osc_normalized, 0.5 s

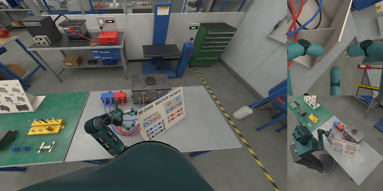R 360 130 246, 43 -77 -47, -62 -63 47, 44, tips 0 -30 137, 26 15 136, -26 15 136. Base. Camera 104 17 800, 61 14 -78, 22 -98 0

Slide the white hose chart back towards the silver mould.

[-0.024, -0.010, -0.053, -0.006, 0.019, -0.012, 0.40, 0.000, 0.000, 0.000, 0.000, 0.000, 0.000, 0.000, 0.000, 0.000, 0.000, 0.000, 0.000]
